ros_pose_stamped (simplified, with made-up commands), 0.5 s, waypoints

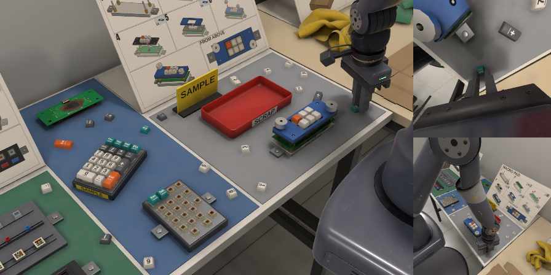R 295 -276 820, -6 -10 -99, 89 -46 0, 15. Base. Camera -10 604 1477, 49 -57 -66, -76 -65 0
pose: {position: {x: 0.2949, y: -0.2760, z: 0.8200}, orientation: {x: 0.853, y: 0.519, z: -0.052, w: 0.029}}
gripper: {position: 0.0150}
base: {forward: 0.0000, left: 0.0000, turn_left: 0.000}

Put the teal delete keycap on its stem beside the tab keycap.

pose: {position: {x: 0.2960, y: -0.2726, z: 0.8373}, orientation: {x: 0.849, y: 0.524, z: -0.052, w: 0.028}}
gripper: {position: 0.0105}
